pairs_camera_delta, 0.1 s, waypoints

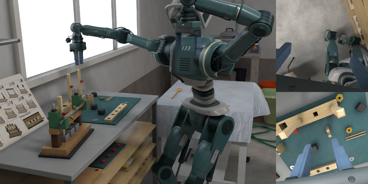R -359 -180 2001, 3 96 26, 41 -25 88, 36. L 204 -170 1353, 2 97 26, -50 -22 84, 110. Base. Camera 613, -2 -97 -26

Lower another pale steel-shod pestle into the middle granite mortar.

R: position x=-12 y=-4 z=+47 rotation rx=-0.2 ry=-5.5 rz=-1.6 | L: position x=+0 y=+0 z=+0 | base forward=+0 left=+0 turn_left=+0.0
